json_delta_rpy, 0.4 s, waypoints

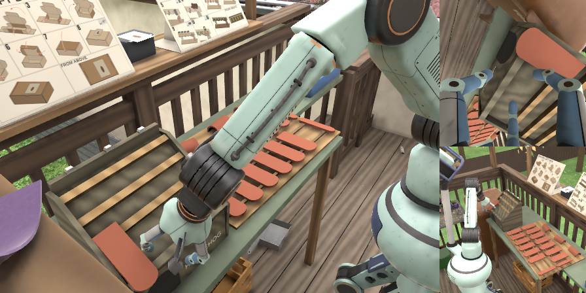R 454 383 190, 44 -10 -89, 86 -22 45, 77, tips 0 -47 146, 41 24 146, -40 24 146. Base. Camera 166 743 728, 36 -74 -57, -91 -40 -4

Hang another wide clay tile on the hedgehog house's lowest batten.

{"arm": {"position": {"x": -42.9, "y": -142.5, "z": 5.8}, "rotation": {"roll": 0.8, "pitch": 4.6, "yaw": -1.0}, "thumb": {"thumb_x": 0.0, "thumb_y": -0.2, "thumb_z": 0.0}, "index": {"index_x": -0.3, "index_y": -0.3, "index_z": 0.0}, "middle": {"middle_x": 0.1, "middle_y": 0.0, "middle_z": 0.0}}, "base": {"forward": 0.0, "left": 0.1, "turn_left": 0.0}}
